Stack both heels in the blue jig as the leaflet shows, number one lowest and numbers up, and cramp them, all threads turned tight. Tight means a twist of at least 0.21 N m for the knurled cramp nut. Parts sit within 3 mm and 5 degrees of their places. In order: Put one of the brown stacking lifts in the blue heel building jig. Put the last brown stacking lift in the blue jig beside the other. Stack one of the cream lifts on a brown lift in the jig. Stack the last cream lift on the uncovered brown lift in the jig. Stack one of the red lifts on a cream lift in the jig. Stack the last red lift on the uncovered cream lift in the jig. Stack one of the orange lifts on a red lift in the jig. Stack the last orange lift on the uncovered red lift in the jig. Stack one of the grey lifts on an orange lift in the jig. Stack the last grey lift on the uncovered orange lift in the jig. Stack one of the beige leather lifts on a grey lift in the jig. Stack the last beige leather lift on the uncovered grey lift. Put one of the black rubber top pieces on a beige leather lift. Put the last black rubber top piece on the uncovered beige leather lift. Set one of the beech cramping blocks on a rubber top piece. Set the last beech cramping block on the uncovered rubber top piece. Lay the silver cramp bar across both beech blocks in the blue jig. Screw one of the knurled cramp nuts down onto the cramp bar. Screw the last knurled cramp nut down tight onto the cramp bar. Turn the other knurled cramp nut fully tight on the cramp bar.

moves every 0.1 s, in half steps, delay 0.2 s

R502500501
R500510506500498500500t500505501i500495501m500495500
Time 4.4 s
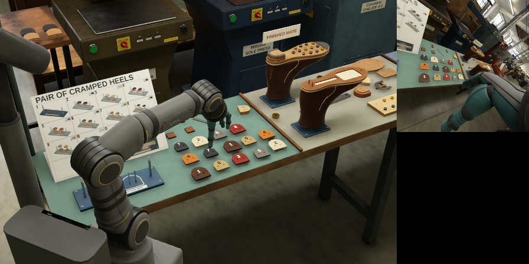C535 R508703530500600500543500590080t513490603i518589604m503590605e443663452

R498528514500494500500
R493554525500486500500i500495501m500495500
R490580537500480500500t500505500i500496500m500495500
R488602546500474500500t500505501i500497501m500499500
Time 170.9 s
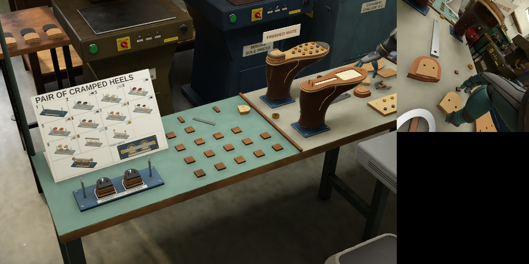C535 R677772731500600500402500521058t513504605i518575606m503574605e694700656

R504530499t500504500
R504538499t500513500i500493500m500496500
R502534499t500501500i499500500m500499500
R500522500i500500499
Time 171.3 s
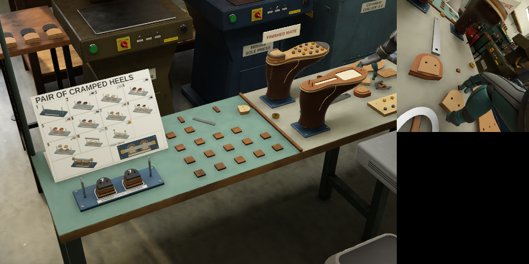C535 R678776731500600500402500522051t513508605i518573606m503572605e694702656

Rt500494500i500502500m500501500
hold
hold
hold
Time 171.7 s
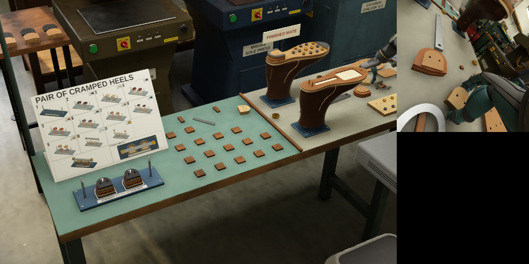C535 R678779731500600500402500522053t513506605i518573606m503572605e694703657

Rt500502500i500498500m500497500
R500500500t500504500i500493500m500495500
Ri500491500m500495500
Rt500504500i500496500m500495500
Rt500504500i500496500m500495500
Rm500499500
R498490499500502500500t501514498i500489498m500497499
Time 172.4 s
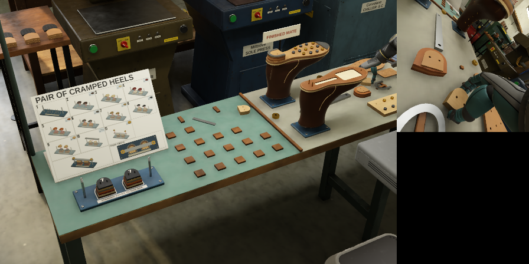C535 R678779731500600500402500522044t513510605i518567606m503566605e694703657

R497476497t502524495i499483496m500494498
R485454488t502527494i499482496m500492498
R469436475500502500500t502528493i499480495m500490498
R449420460500504500500t502527493
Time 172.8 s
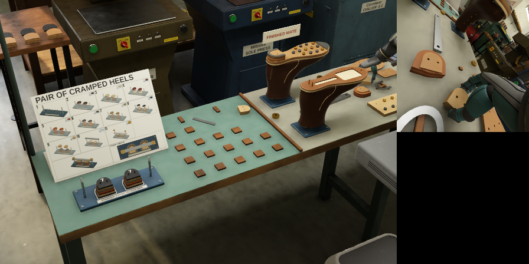C535 R677776731500600500403500523040t513512605i518565605m503565605e694700656

R435408448500506500500t501525494i500481496e463408443
R428402442t501522495i500484496m501492498e462410434
R427402439499506502500t501519496i499486497m501493498
R427402439499506502500t501516498i499488498m501495499
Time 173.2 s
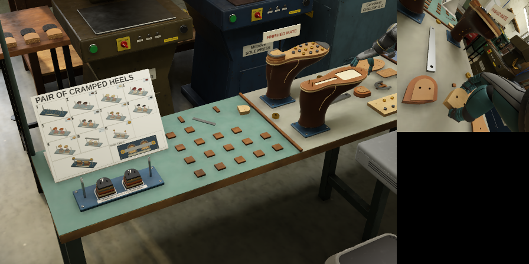C535 R667760722500600501403500526040t513512605i519564605m503564605e688684646

R425404439498506501500t501514498i499490498m500496499
R425402441498506499500t501513498
R425404441498506499500i499491499
R425404439498506499500t501516498i499490498
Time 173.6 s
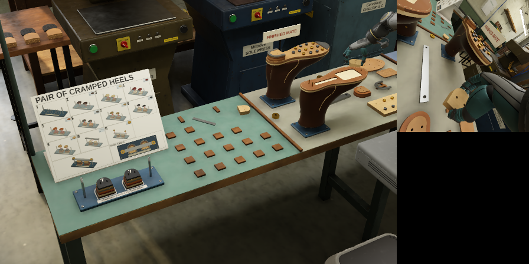C535 R653743712500600501404500529041t513511604i518564605m503564605e684672633

R424408436498506499500t502520497i499487498m500494499
R421416432500510500500t502522496i499486497
R416426426500514500500
R412444417499518502500t501521496
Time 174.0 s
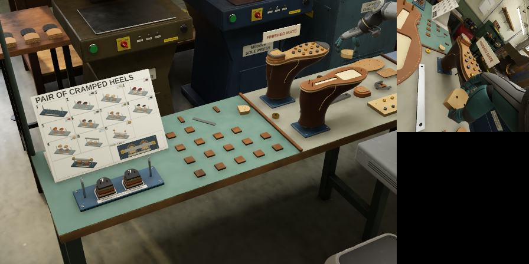C535 R639727700500600500406500534040t513511604i517564605m503564605e682665619

R410460410499522502500t501520496
R409474406499526502500
R408484403498528499500t501519497i500487498
R408490403498530499500
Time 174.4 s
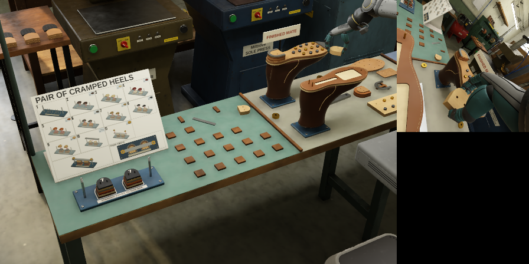C535 R623718684500600501411500546040t513511604i517564605m503564605e683662606

R408492401498530499500t501518498
R408492401499532502500t501517498i500488498
R408490401499532502500m501495499
R408492401499532502500t501516498i499489498
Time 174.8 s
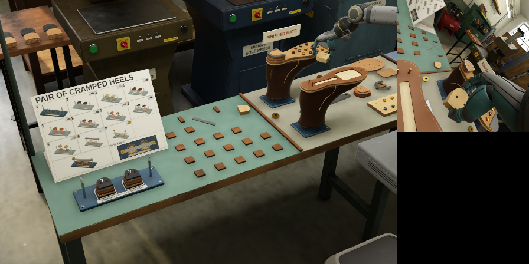C535 R607717667501600500421500561041t513511605i518564606m503564605e684661598

R408492401500532500500
R408492401500532500500
R410492404499532502500t501517497
R410492404499530502500
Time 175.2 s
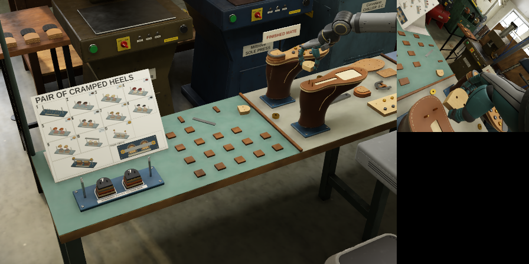C535 R590716648501600500434501575041t513511605i518564606m503564605e681661599

R410496404499530502500
R412508402499528502500
R415526405501526502500
R426554410502520501500
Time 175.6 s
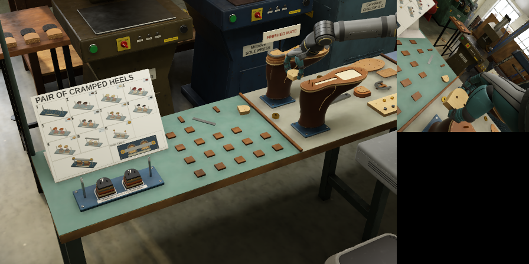C535 R574715631500600500449501586041t513511604i518564606m503564605e668665605

R437578419500512500500
R450598431
R460608440499500502500
R469610446499498502500
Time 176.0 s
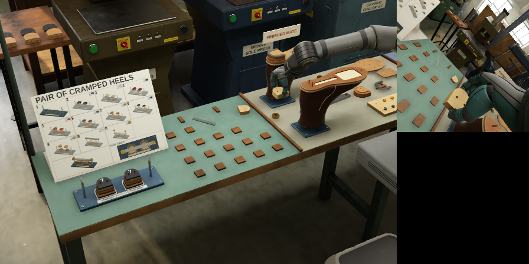C535 R561727616501600500458500591041t513511604i518564606m503564605e652672605

R472606451499496502500
R477586463
R482564473
R491534485
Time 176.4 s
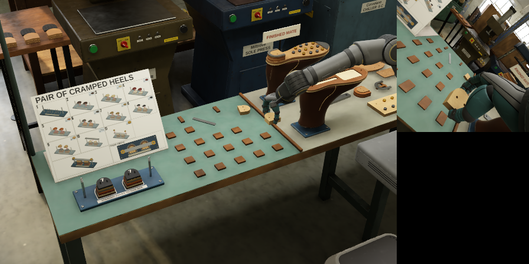C535 R556746606500600500456500590041t513511604i518564606m503564605e643679603

R497514495
hold
hold
hold
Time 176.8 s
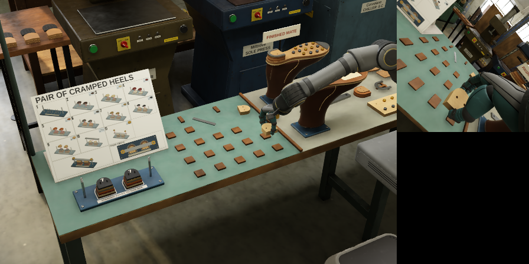C535 R554751604500600500456500590041t513511604i518564606m503564605e641681602

hold
hold
R503496503
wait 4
B501504500
B502512500
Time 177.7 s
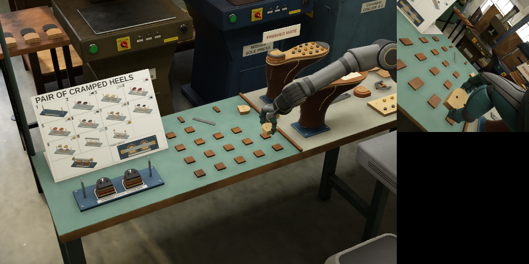C535 R555751605500600500456500590041t513511604i518564606m503564605e641680602

B503520500
B504528500
B505536500
B505544500
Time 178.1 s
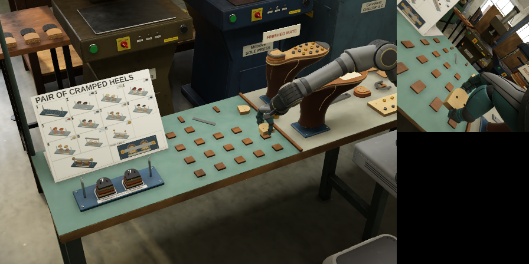C535 R549751603500600500456500590041t513511604i518564606m503564605e634681600

B506550500
B508555500
B509560500
B509565500
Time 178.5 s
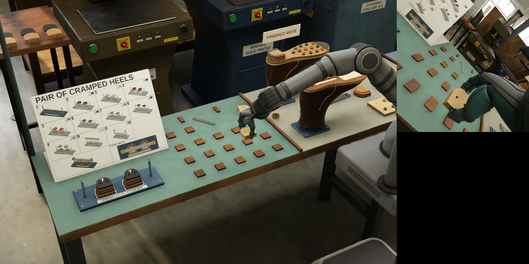C535 R530751596500600500456500590041t513511604i518564606m503564605e614681593

B509568500
B509569500
B509570500
B509570499
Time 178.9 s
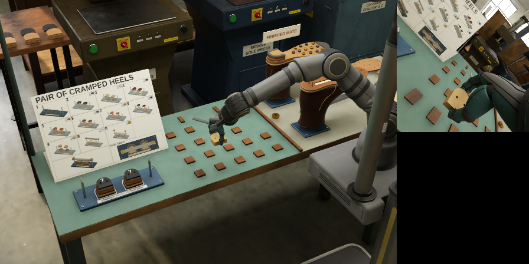C535 R502751588500600500456500590041t513511604i518564606m503564605e586681584

B509568499
B509566500
B509563500
B508559500
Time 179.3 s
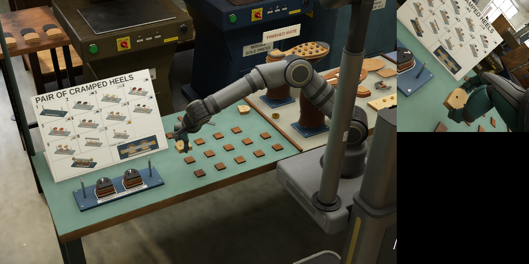C535 R474751579500600500456500590041t513511604i518564606m503564605e557680575

B507553500
B506547500
B506541500
B505534500
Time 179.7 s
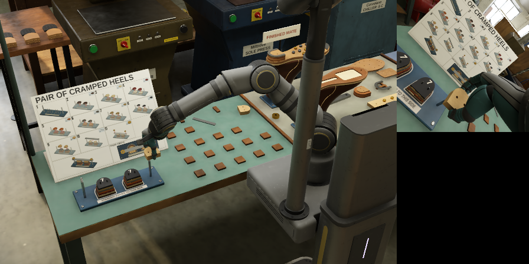C535 R450751571500600500456500590041t513511604i518564606m503564605e535680568

B503526500
B502517500
B501508500
hold
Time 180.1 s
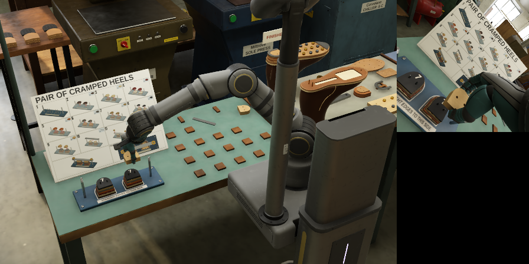C535 R437751567500600500456500590041t513511604i518564606m503564605e524680564

hold
hold
hold
hold
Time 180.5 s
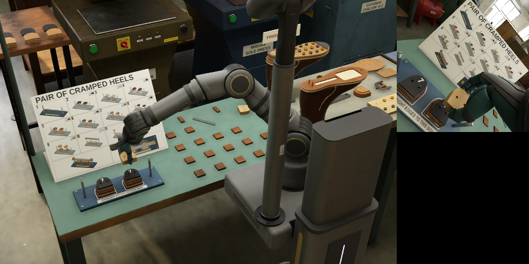C535 R436750567500600500456500590041t513511604i518564606m503564605e523680564

R502500501
R508508502
R512518501
R512534501
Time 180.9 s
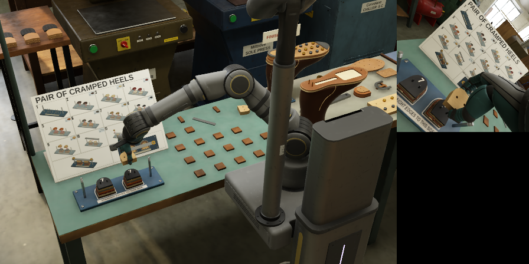C535 R436751566500600500456500590041t513511604i518564606m503564605e523680564

R508548500
R504548501
R501538502
R501524502
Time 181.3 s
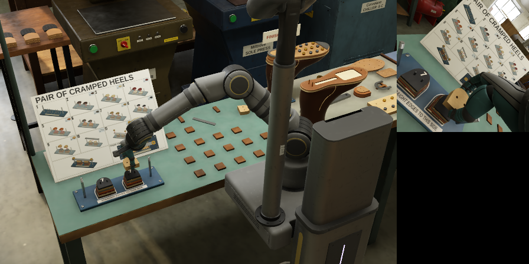C535 R438758566500600500456500590041t513511604i518564606m503564605e522682564

R501514502
R501506502
hold
hold
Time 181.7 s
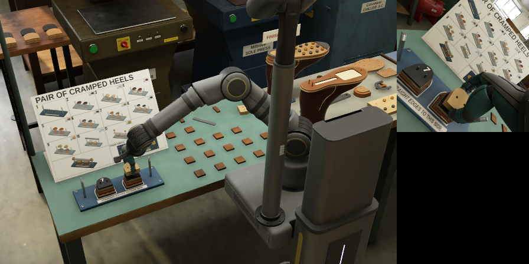C535 R438762567500600500456500590041t513511604i518564606m503564605e521683564

hold
R499500502
R499502504
R499508504
R501512502
R502510501
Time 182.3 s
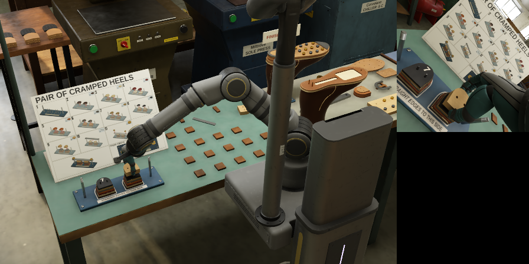C535 R437763567500600500456500590041t513511604i518564606m503564605e521683564

R502506501
hold
Rt501518497i500488497m500494498
hold
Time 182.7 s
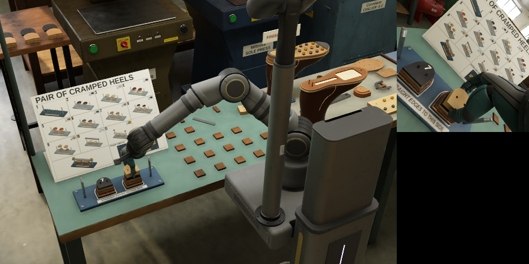C535 R437764567500600500456500590041t513511604i518564606m503564605e520684564

hold
Rt501520497i499487498
Rt501522496i499486497m501493498
Ri499485497
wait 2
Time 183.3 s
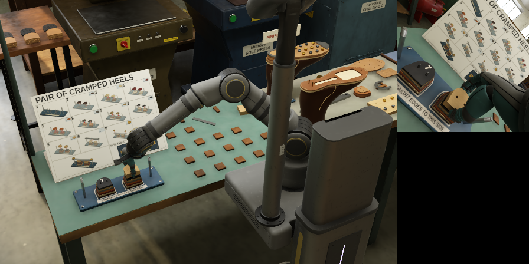C535 R437764567500600500456500590040t512511604i518564605m503564605e520684564

R500504500t501511499i500493499m500496499
R500508500t500501500i500501500m499500500
R502508501t500499500m500501500
Rt500498500i500501500m500502500
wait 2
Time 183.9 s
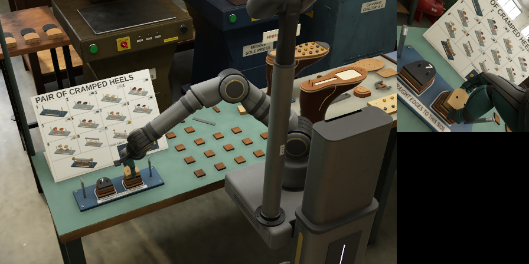C535 R437766567500600500456500590044t512509604i518566605m503566605e520684564

hold
Rt500497500i500503500m500503500
R499494502t500494500i500509500m500507500
R499478502t500495500i500510500m500507500
R503460505i500506500
R513438514t501500500i500501500
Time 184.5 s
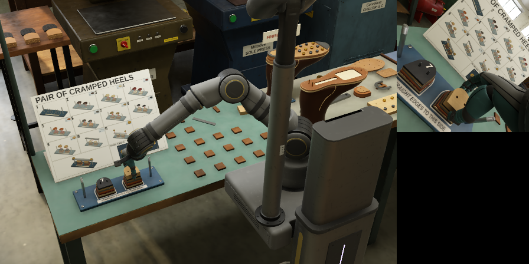C535 R437765567500600500456500590053t512505605i518572605m503571605e520684564

R528426528
R548434552500502500500
R569456576501506498500
R583478592501508498500
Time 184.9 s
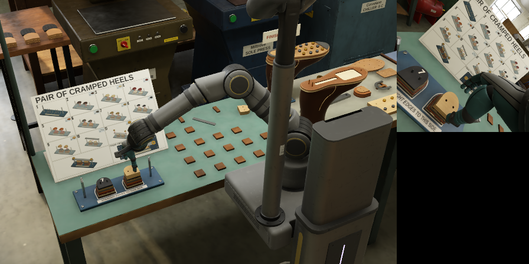C535 R440755570499600500456500590058t513504605i518575605m503574605e527677565

R588492598
R590496598500506500500
R590498598500508500500
R590498598
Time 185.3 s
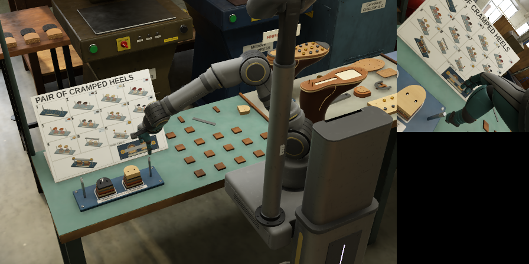C535 R454751585500600500459500591057t513504605i518575605m503574605e540669568

R589500596499508498500
R588500598
R588500598500508500500
R590498598500508500500
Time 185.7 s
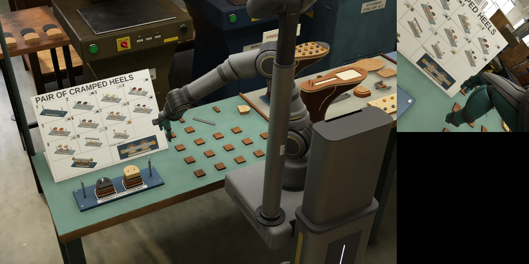C535 R470751602500600500463500593057t513504605i518575605m503574605e551664567

R590498596500508500500
R590498596501506498500
R589500596500506500500
R588500598500506500500
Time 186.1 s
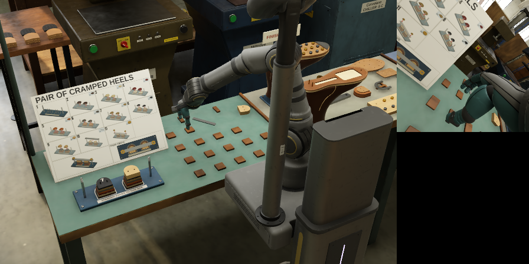C535 R486751620500600500467500595057t513504605i518575605m503574605e558662566

R588500598500508500500
R588500598
R589498596501506498500
R590498598502506501500
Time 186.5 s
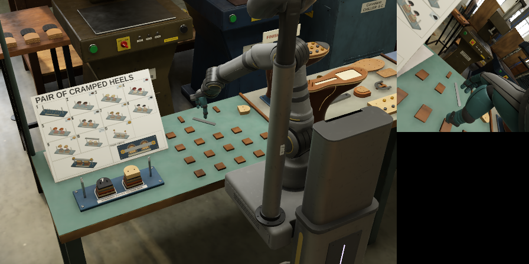C535 R502751637500600499471500596057t513504605i518575605m503574605e561662568

R590500598502508501500
R589506596500508500500
R587514595500508500500
R584532590500506500500
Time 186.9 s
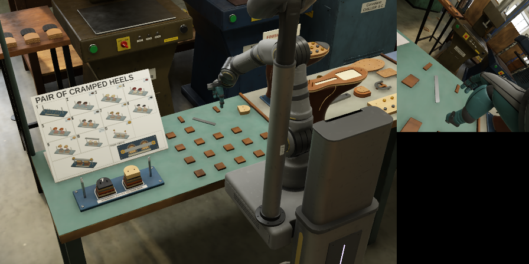C535 R517751654500600500475500597057t513504605i518575605m503574605e561663574

R579552585502506499500
R568570572
R553580557502504501500
R537574541
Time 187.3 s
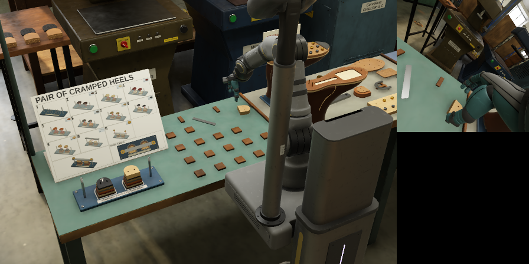C535 R532757670500600500479500598057t513504605i518575605m503574605e562667586

R524560525500502500500
R511540513
R505524505
hold
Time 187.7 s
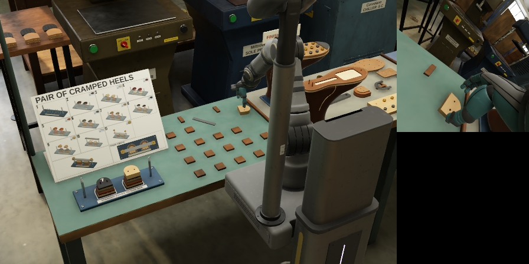C535 R538770677500600500480500598057t513504605i518575605m503574605e562673595

hold
hold
R499516498t500502500i500498500m500499500
R497530495t500505500i500497500m500498500
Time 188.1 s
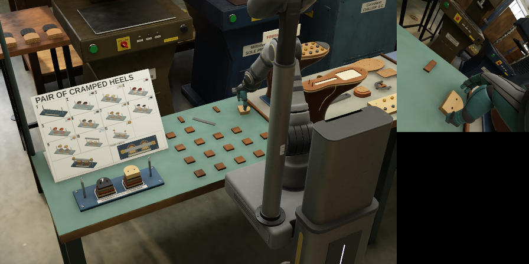C535 R539772677500600500480500598057t513504605i518575605m503574605e561673595

R499538496t500502500i500498500m500499500
R499532498t500506500i500497500m500498500
R500520500t500499500i499500500m501500500
R500510500i500501500
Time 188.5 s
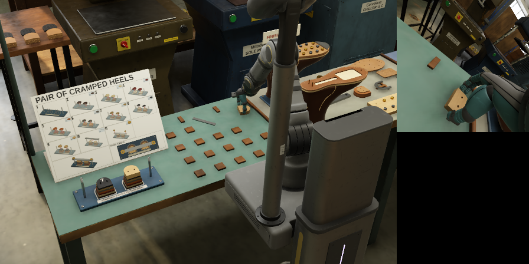C535 R538778677500600500480500598052t513508605i518572605m503573605e559675598

Ri500501500
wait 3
Rt500503500i500498500m499497500
R500502500t500505500i500495500m499495500
hold
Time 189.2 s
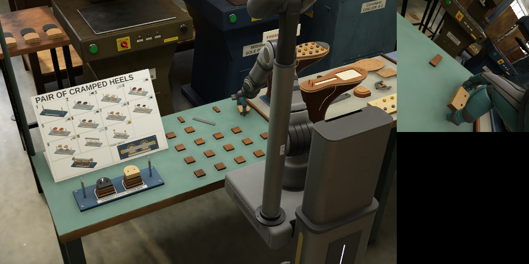C535 R538779677500600500480500598053t513507605i518572605m504572605e558676598

Rt500505500i500495500m500495500
Rt500504500i500495500m500495500
R502498501t499500500i500499500m501500500
R500492500t500510499i500494500m500498500
R500480500t501521496i500488498m500495499
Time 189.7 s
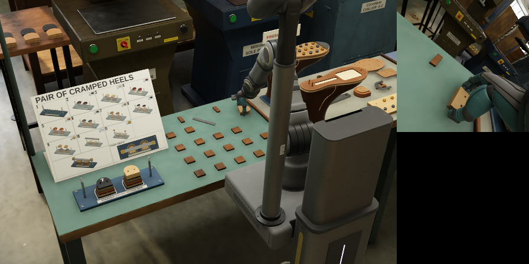C535 R538779677500600500480500598044t513510605i518567606m503567605e558676598

R495458495500498500500t502528493i499483497m500491498
R489436489500494500500
R476414475500490500500t502528493i499481496m500488497
R462400463500484500500
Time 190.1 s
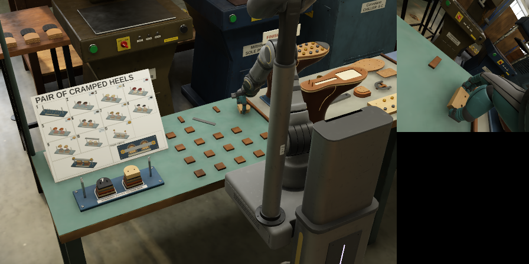C535 R538774676500600500480500598041t513513604i518567606m503567605e560673595

R448400447500478500500t502526493
R435412433500470500500t502524494i500483497m501490498
R422436419500464500500t502522495i500485497m501491498
R411460413498462501500t502520496i500486498m501492499
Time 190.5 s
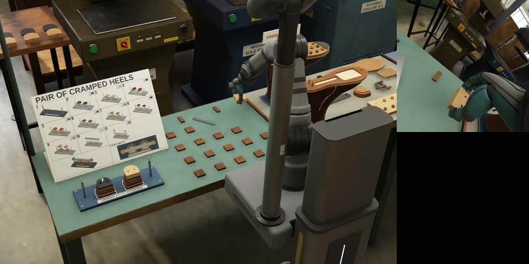C535 R530758669500600501470499595041t513513604i517566605m503567605e565666583

R407480407498460501500t501519497i500487498
R405492405498458499500i500488498m500493499
R406498403500458500500t501518497
R404500402498458499500i500489498
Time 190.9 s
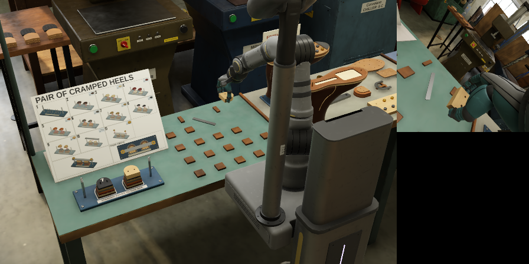C535 R515751653500600500448500586041t513512605i518566605m504567605e566663574

R403500404498458501500
R405502405498458501500t501520496i499487498
R405500407499458502500t501522496m500492498e494502507
R405500405499458502500i499486498
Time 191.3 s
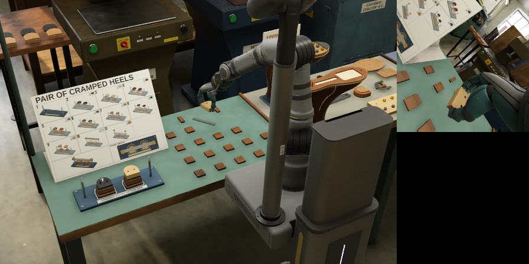C535 R498750636500600500428500569042t513512605i518566605m503567605e564662570

R405500407499458502500t501523495
R405500405498458499500
R405500405498460499500
R407500405498460501500
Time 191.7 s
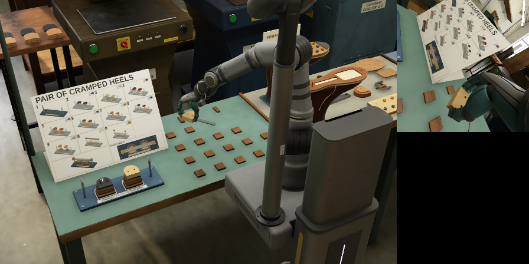C535 R481751618500600501413500548041t513512605i517566605m503566605e562663573

R407500405499460502500
R407500405499458502500
R407500405500458500500
R407500405499458502500
